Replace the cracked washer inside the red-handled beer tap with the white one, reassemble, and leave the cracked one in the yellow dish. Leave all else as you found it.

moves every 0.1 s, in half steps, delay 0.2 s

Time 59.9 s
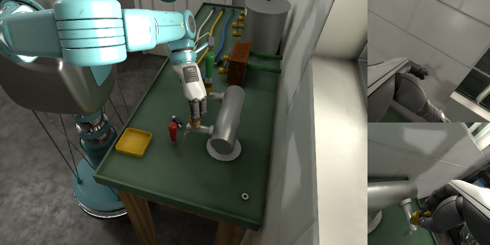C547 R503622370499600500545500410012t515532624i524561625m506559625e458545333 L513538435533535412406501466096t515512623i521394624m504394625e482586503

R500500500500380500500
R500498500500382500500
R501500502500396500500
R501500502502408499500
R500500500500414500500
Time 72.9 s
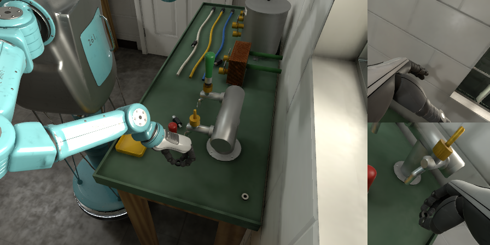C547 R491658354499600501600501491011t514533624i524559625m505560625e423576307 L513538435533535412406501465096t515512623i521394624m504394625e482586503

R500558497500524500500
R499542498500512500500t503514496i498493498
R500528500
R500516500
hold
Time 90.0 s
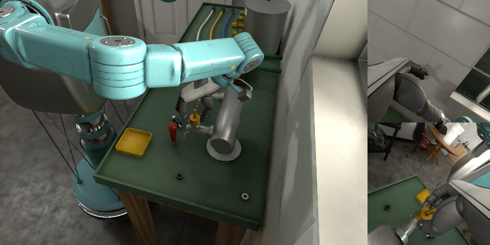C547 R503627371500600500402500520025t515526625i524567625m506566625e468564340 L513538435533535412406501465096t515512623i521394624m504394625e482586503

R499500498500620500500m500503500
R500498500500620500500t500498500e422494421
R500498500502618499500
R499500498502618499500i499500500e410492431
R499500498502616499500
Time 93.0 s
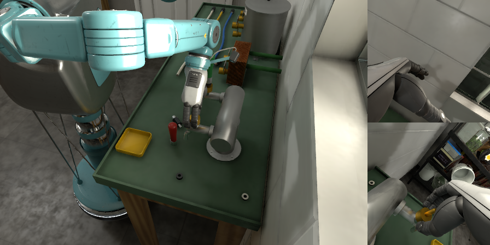C547 R503626370500600500465500406032t515523625i524571625m507570625e469553344 L513538435533535412406501465096t515512623i521394624m504394625e482586503

R500500500500498500500t500505500
R500500500500496500500t500502500i500495500m500495500
R500500500500494500500t500499500i500495500m499500500
R500500500500488500500t500504499i500499499m500499499
R500500500500474500500t501511497i500497498m500496498
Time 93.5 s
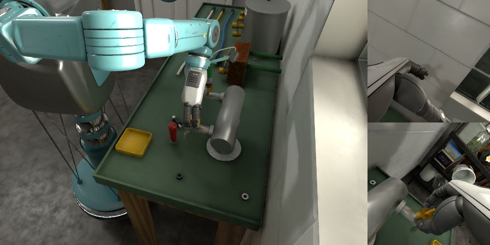C547 R503626370500600500468500405025t515526625i524566626m507566626e469553344 L513538435533535412406501465096t515512623i521394624m504394625e482586503

R500500500500438500500t501517495i499494498m500493497e484484480
R502500499500404500500t500513497i499495499m500494499
R500500497500386500500t500513497i499494499m500494498e458480447
R500500500500382500500t500514496m500493498
R500500500500382500500t501517495i499493498e430516415
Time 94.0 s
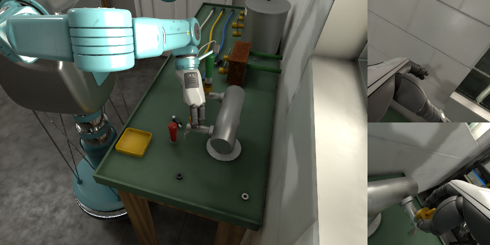C547 R503626370500600500543500410022t516527624i524565625m507565625e463549337 L513538435533535412406501466096t515512623i521394624m504394625e482586503

R500500500501382502500t501518495m499493497e414542405
R500500500500382500500
R499500498500384500500
R499500498502394499500
R502500499502408499500e441508470
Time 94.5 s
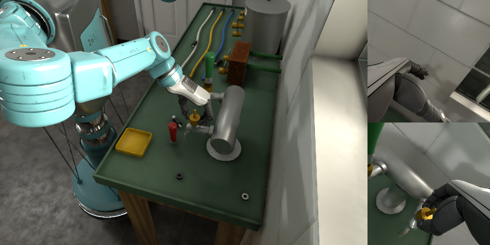C547 R503626370499600499599501486022t516528624i524565625m506566625e441556315 L513538435533535412406501466096t515512623i521394624m504394625e482586503

R502500499500418500500
R502500499500424500500t500516495i499492498
R502500499500430500500e495514497
R502500499500432500500
R502500499500430500500
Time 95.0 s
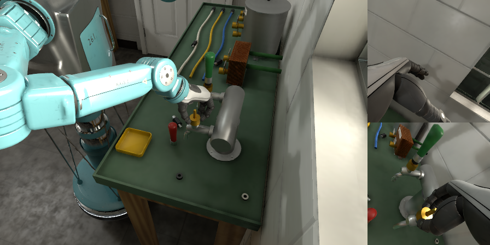C547 R503626370500600500582500558022t516528624i524565625m506566625e432558310 L513538435533535412406501465096t515512623i521394624m504394625e482586503

R502500499500426500500
R501500502500422500500
R501500502500414500500
R501500502498398501500
R501500502498384501500e588508556
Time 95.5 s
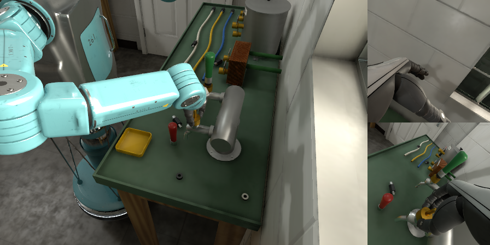C547 R503626370500600500526500597022t516528624i524565625m506566625e439562313 L513538435533535412406501465096t515512623i521394624m504394625e482586503

R501500502500380500500
R501500502500378500500e585502575
R500500503498378501500t498516496
R500500503497380500500
R500500503497380500500e554494572
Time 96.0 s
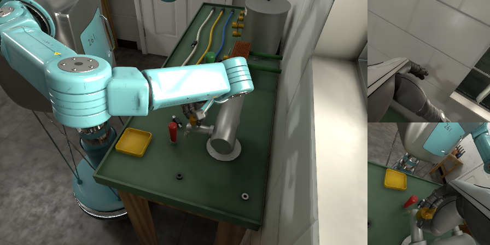C547 R503626370501600501427500568022t516529624i524565625m506566625e461564330 L513538435533535412406501465096t515512623i521394624m504394625e482586503

R498498501497394500500
R500498503497426502500
R498500501497456502500
R498500501
R498500501497494500500
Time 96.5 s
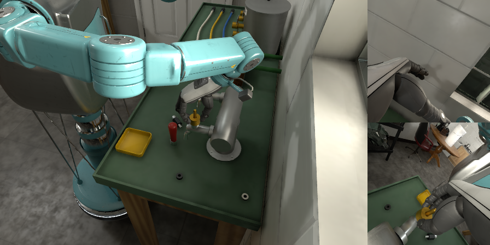C547 R503626370500600501400500496022t515528625i524565625m506566625e469563342 L513538435533535412406501465096t515512623i521394624m504394625e482586503

hold
hold
R498500501498502501500t499509498i499496499m500496499
R498500501498504501500t500501500i500499500m500499500
R498500501497514500500t500499500i500501500m500501500
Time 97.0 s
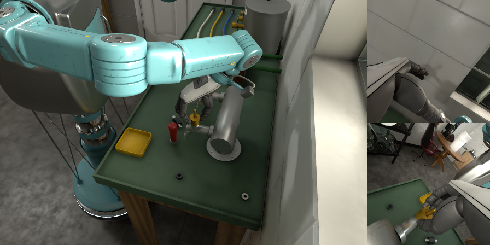C547 R503626370500600501400500495022t515528625i524565625m506566625e469563342 L513538435533535412406501465096t515512623i521394624m504394625e482586503

R498500501497530500500t500499500i500502500m500502500
R498500501500564500500t500498500i500502500m500502500e484500474
R500500500500598500500t500498500i500503500m500503500
R500500497500616500500t500497500i500503500
R499500498500618500500i500502500e440500428
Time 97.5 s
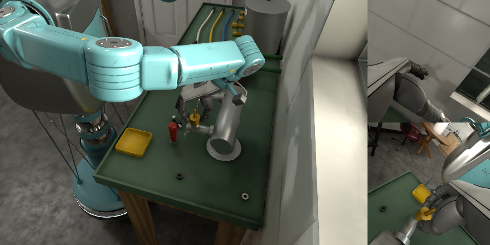C547 R504626371501600500413501550029t515525625i524568625m506569625e466563336 L513538435533535412406501466096t515512623i521394624m504394625e482586503

R499500498500618500500
R499500498500620500500e420492428
R499500498500620500500
R499500498502616499500m500501500
R498498501502600499500e429488459
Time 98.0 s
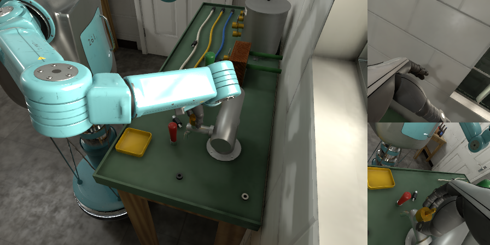C547 R503626370500600499495501600032t514523625i524570625m506570625e446562317 L513538435533535412406501466096t515512623i521394624m504394625e482586503

R498498501502584499500
R498500501502578499500
R498500501502574499500
R498500501501570502500e481506492 Le499500498
R501500502501570502500e489522493 Le499502498
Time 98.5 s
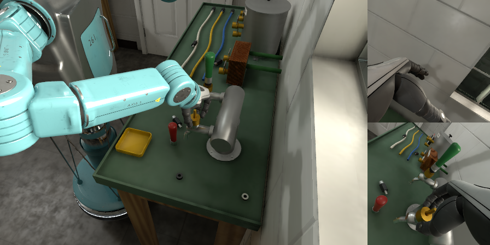C547 R503626370500600499569500573032t514523625i524570625m506571625e432560310 L513538435533535412406501466096t515512623i521394624m504394625e482586503

R501502502500576500500e499528498
R502500499499584498500
R502498499499592498500
R503498500502604499500
R503500500502614499500e587490548
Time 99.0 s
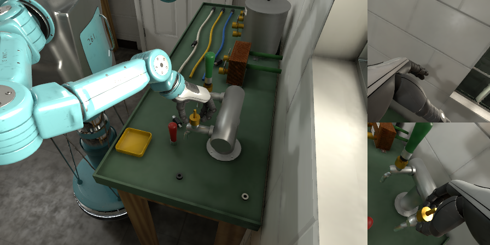C547 R503626370499600500600501498032t514523625i524570625m506571625e435564311 L513538435533535412406501465096t515512623i521394624m504394625e482586503

R503500500500618500500
R502500499498620501500
R500500500498620501500e588498578
R498500501498620501500e576468583
R498500501497620502500e565436591
